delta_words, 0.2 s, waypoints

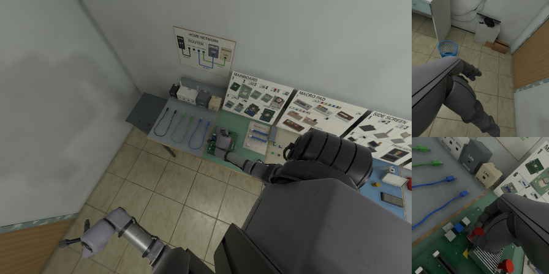R 89 922 362, -1 100 -1, 8 1 100, 13, tips 14 33 124, 22 61 125, 5 61 124, -12 42 56, -28 40 51. L -513 709 -184, -70 65 30, 2 -41 91, 96, tips 15 12 123, 26 -105 124, 5 -106 125, -16 -106 122, -40 -102 103. Base. Camera 991, 0 93 36, 100 0 0

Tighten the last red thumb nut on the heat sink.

R away 3 cw 28 tipright 1 close 13t505533484i499484494m500484493r500500500l500500500 L away 1 tipaway 0
